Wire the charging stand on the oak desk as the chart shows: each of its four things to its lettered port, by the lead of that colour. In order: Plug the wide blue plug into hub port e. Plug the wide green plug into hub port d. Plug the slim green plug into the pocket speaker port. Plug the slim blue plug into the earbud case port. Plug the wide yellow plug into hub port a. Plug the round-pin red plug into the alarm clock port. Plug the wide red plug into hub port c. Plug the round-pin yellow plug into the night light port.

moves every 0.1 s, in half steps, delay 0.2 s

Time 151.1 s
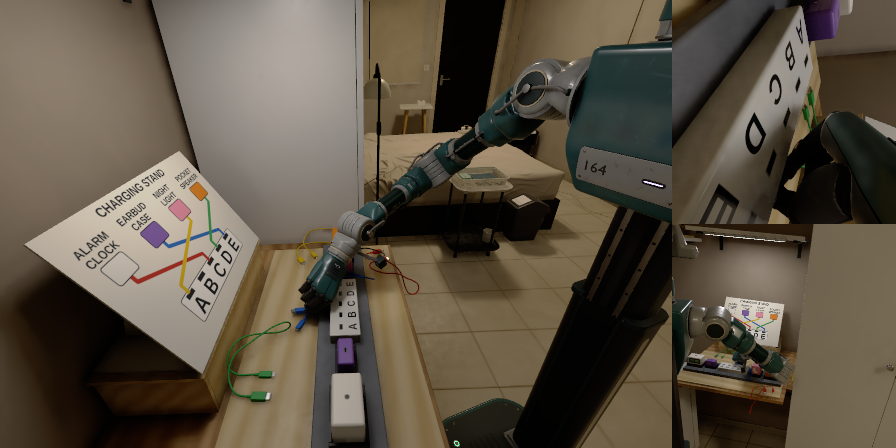C529 R476624383435576504491497400000t514541623i518550623m507545564r490543557l478541552e568570459

R513442499434524492500t501500502i499501502m500499511r500497509l501497508
R513452502430530487500r500497510
R512458505430532484500t501502501i499499501
R514462507433534482500t501504499i500495499e539506511
R512466508442534482500t502511496i502489496m500500498r500500499l500501499e568550483
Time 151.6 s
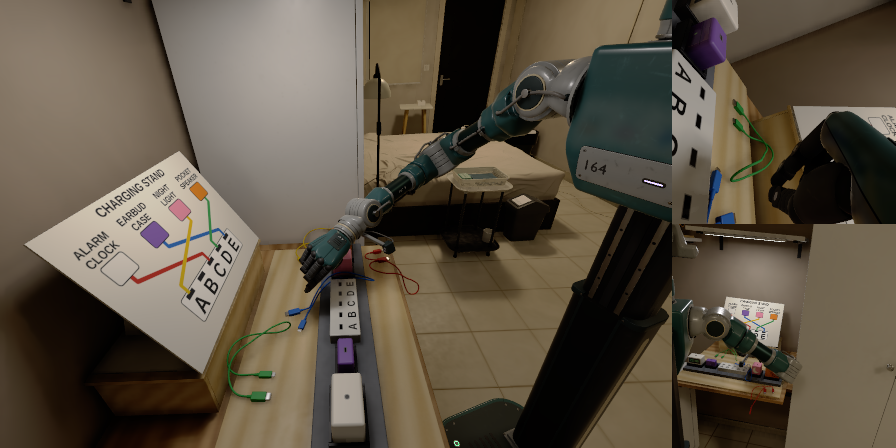C529 R479609382439575477471451418000t514540625i517553626m507543573r490540565l479539559e575565467

R513482502465522488500m500500497r500500497l501500497e557552477
Rt502506498i501495498m500500497l501500497e520518490
R502498496t501504499m500500497r500500497l501500497
Ri500496499m500500497r500500497
Ri501496499m500500497r500501498l500501498
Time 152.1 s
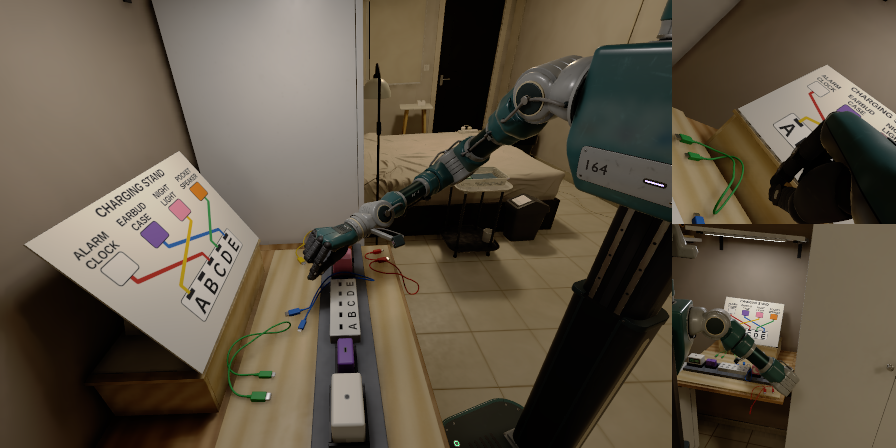C529 R481604383440571463452432445000t514541624i517551625m507544571r490540563l479539557e585573463

Rl500501499
R499500496510494496500t501503499i501497499
R488508492529484493500t501496499i499505500m500500503r500500502l500500502
R477516489543472489500t501488500i498514501m500500505l500499504e426462509
R474522488553462485500t501487500i498515500m500500506r500500502l500499504e403446508
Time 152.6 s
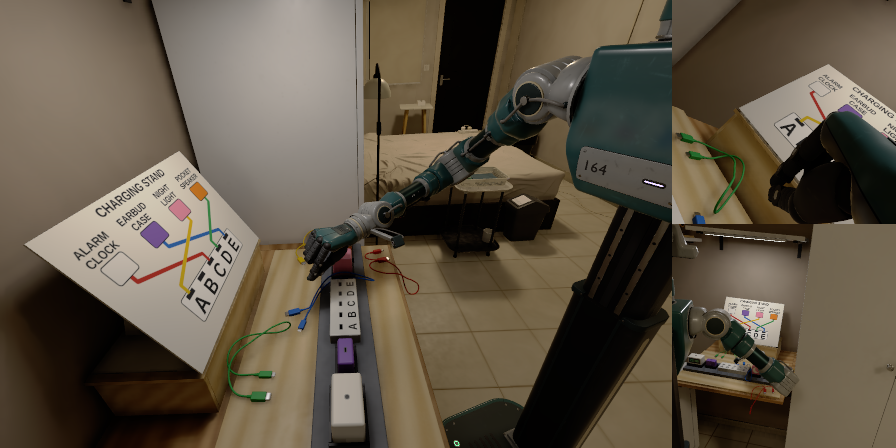C529 R480604383442574465453435440000t514540625i517551625m507544568r490541561l479540555e581572464

R475522493553454485500i499513499r500500502e401446497
R479522497549446486500r500500502e411466477
R483522499543440489500r500500502
R485522498537434491500i499501500r500500502
R486522502533434495500
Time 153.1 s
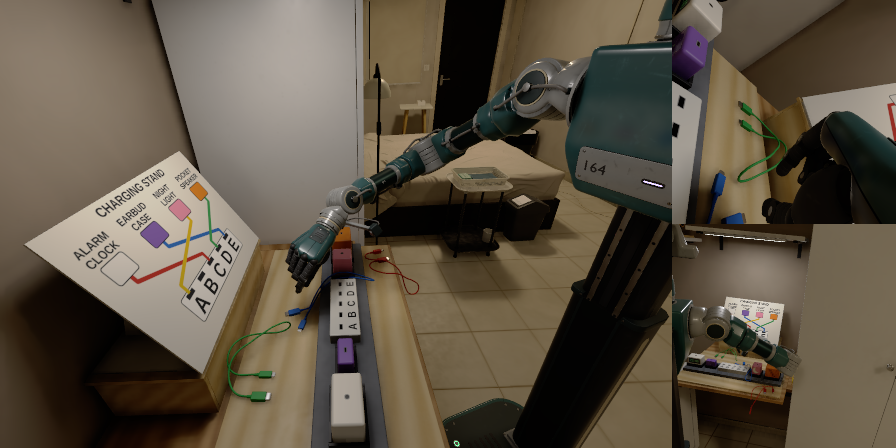C529 R474611382462591484477474406014t515526625i516567625m507544574r490541564l478539559e559563460

R487524503528436499500t500501500
R491534505521450500500
R495548504514468501500
R503546503507484502500
R503524500
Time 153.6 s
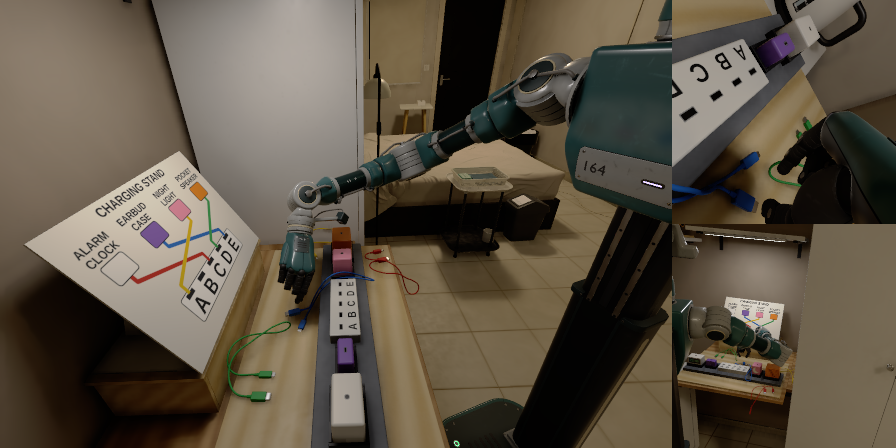C529 R470619384471595490527498404014t515527625i515567625m507544574r490540566l478539559e546564448

hold
hold
R498502504500500500500
R495508507500498500500
R495518507
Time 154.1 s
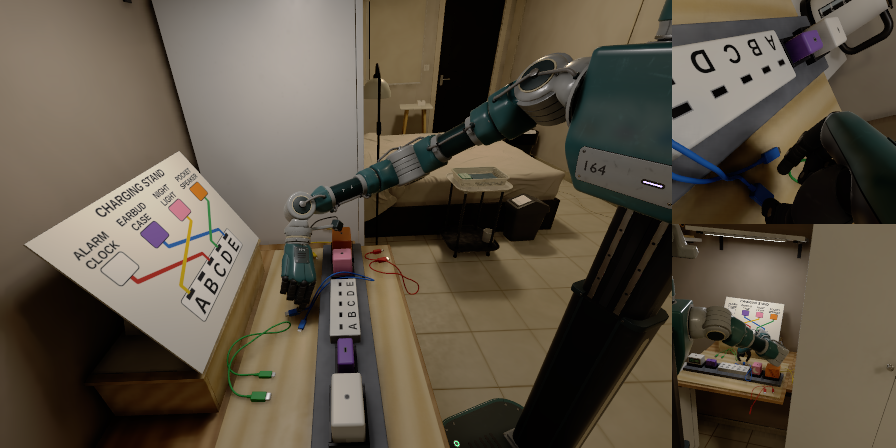C529 R470624384470595490531500405014t515527625i515567625m507544574r490540566l478539559e545565446

R500524500
R504522499
R504514499
R503506500
hold
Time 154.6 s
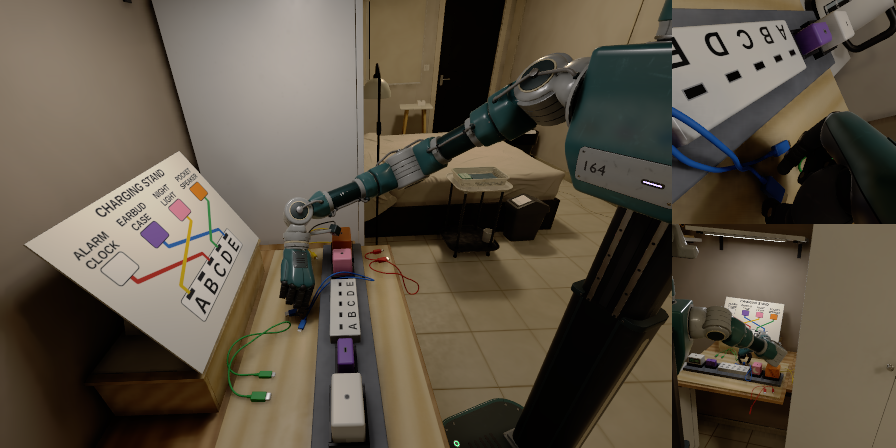C529 R469629385471595490532500405014t515527625i515567625m507544574r490540566l478539559e545567444

hold
hold
R503500497
R502502499
hold
R503500500
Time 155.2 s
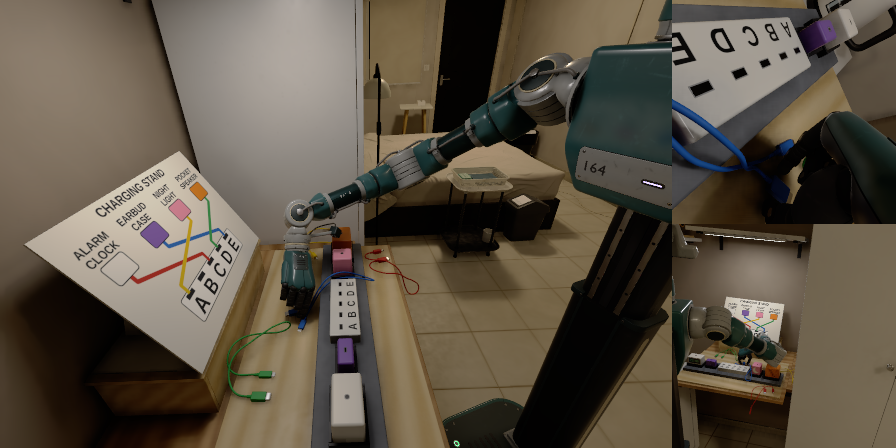C529 R469630385471595490532500405014t515527625i515567625m507544574r490540566l478539559e545567444

R504500499
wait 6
R503504497
R503506497
Rt501500500
hold
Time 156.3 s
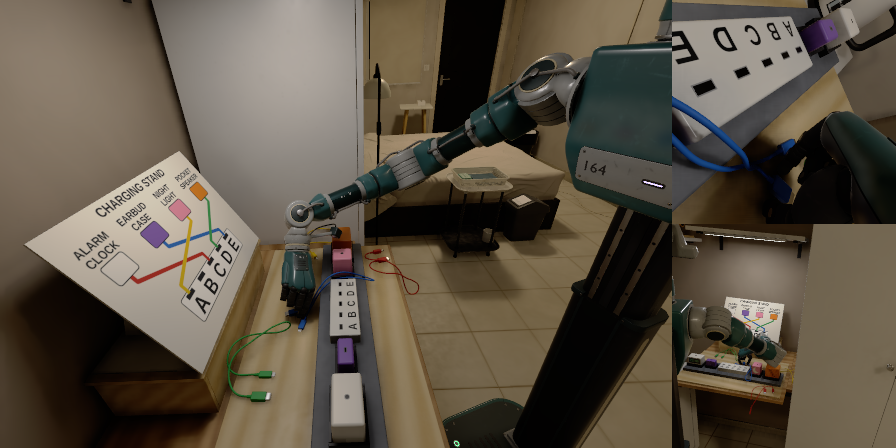C529 R469630386470595490532500405014t514527624i515567625m507544574r490540566l478539559e545567444

hold
Rt501505500i501496500
R503506500
Ri501494500
Rt501507500i501493500
Ri501492499
Rt501506499i501491499
Rt500507499i501491499
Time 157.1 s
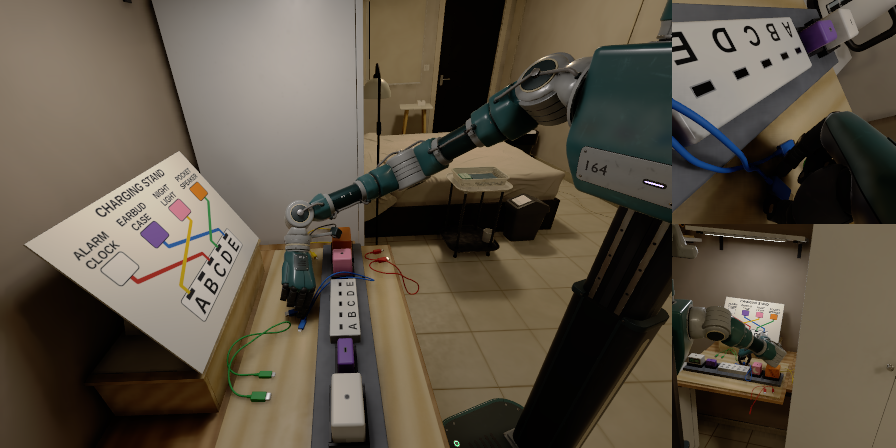C529 R469630385470595490532500405008t515531625i515565627m507544574r490540566l478539559e545567443

Rt500507499i500498499
Rt501504499i501495498
Rt501508497i501490497m500500498r500500498l501500499
Rt502511496i503484495m500500497r500500497l501500497
Rt502512496m500500497
